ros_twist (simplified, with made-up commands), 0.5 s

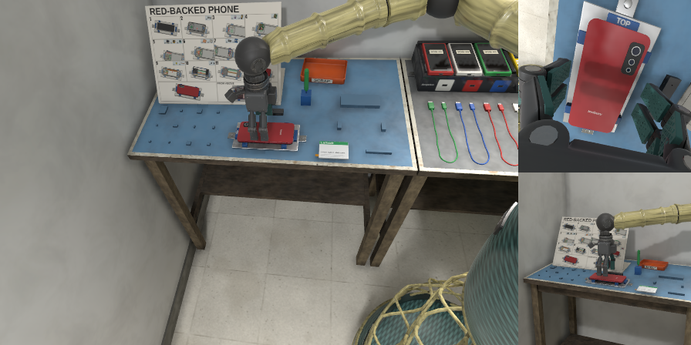R 793 -31 877, 0 -1 -100, 58 -81 1, 90. Base. Camera 271 425 1585, 46 -37 -81, -72 -69 -9

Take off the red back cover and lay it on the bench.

twist: {linear: {x: -0.012, y: -0.010, z: -0.041}, angular: {x: 0.00, y: 0.00, z: 0.02}}
gripper: {position: 0.074}
cmd_vel: {linear: {x: 0.000, y: 0.000}, angular: {z: 0.000}}
